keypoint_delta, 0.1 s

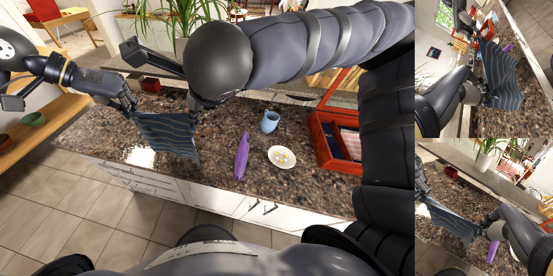R -34 249 271, -23 97 7, 15 -3 99, 0, tips 16 38 126, 24 51 126, 7 49 126, -10 43 56, -22 42 51. L -235 275 325, 9 95 28, -99 11 -6, 0, tips 13 -34 125, 24 -47 124, 8 -50 126, -10 -43 56, -22 -42 51. Base. Head -6 52. Camera 547, 0 78 62, 100 0 0

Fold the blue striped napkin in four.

R501500500500501501500501501t500515495i498494498m499493497r500500500l500500500 L499500501499500499499500500t503482494i498506497m498508496r500500500l500500500 B500500500
